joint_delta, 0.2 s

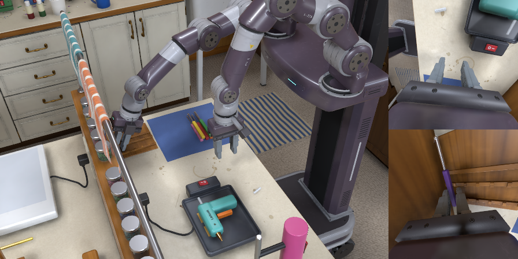R joints -13 87 -2 34 -8 37 -73, 713 -64 828, 41 0 -91, -91 -2 -41, 18. L joints -3 36 13 109 0 23 -86, 429 173 899, -1 0 -100, 100 2 -1, 40. Torso joints 728. Base. Camera 823 1033 1780, -25 -72 -64, -93 36 -4

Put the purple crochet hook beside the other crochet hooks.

R500483512519497486503499 B500500500
